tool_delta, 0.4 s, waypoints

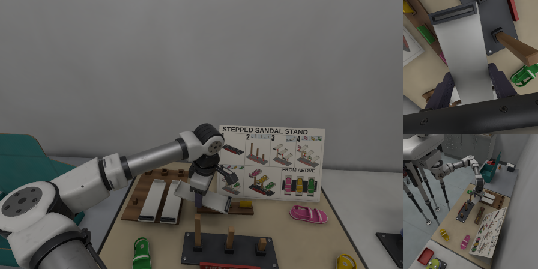R 1 505 403, -7 100 2, -34 -1 -94, 57. Base. Camera 672, 0 56 83, 100 0 0

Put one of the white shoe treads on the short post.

R580511488502503551490 B500500500
